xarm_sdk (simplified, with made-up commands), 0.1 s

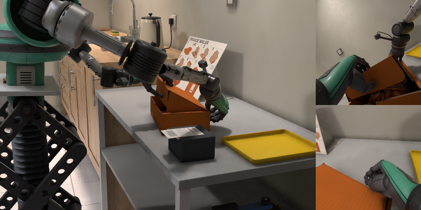R 621 -14 823, -13 64 -75, 98 0 -18, 0, tips 15 45 123, 22 55 126, 4 51 126, -12 51 122, -27 53 110. L 468 49 913, 72 -2 -69, -69 -2 -72, 39, tips 14 -19 125, 21 -73 125, 4 -73 125, -12 -74 122, -28 -76 109. Base. Camera -42 -1318 1249, 32 91 -26, 94 -33 0
right.set_servo_cartesian([621.1, -13.7, 823.2, -166.9, -39.2, 81.4])
right.set_gripper_position(0)
right.move_thumb(14.9, 45.4, 122.6)
right.move_index(21.7, 55.0, 125.8)
right.move_middle(3.8, 50.5, 125.6)
right.move_ring(-12.5, 51.0, 121.6)
right.move_little(-27.5, 52.8, 109.6)
left.set_servo_cartesian([468.2, 49.1, 913.5, -133.8, -1.4, -90.2])
left.set_gripper_position(348)
left.move_thumb(14.2, -19.0, 124.6)
left.move_index(20.9, -73.2, 125.2)
left.move_middle(4.2, -73.4, 125.1)
left.move_ring(-12.3, -74.0, 121.9)
left.move_little(-27.7, -75.8, 109.5)
base.move(0.0, 0.0, 0.0)

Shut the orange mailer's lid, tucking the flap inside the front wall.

right.set_servo_cartesian([618.9, -11.6, 819.6, -167.1, -39.1, 81.4])
right.move_thumb(14.8, 45.2, 122.8)
right.move_index(21.0, 52.1, 125.6)
right.move_middle(4.1, 48.9, 125.0)
right.move_ring(-12.5, 51.6, 121.6)
right.move_little(-27.4, 53.4, 109.6)
left.set_servo_cartesian([469.8, 48.2, 912.4, -134.9, -0.9, -91.6])
left.set_gripper_position(362)
left.move_thumb(17.1, -18.1, 124.5)
left.move_index(20.9, -74.2, 125.2)
left.move_middle(4.2, -74.4, 125.1)
left.move_ring(-12.3, -75.0, 121.9)
left.move_little(-28.0, -75.9, 109.5)
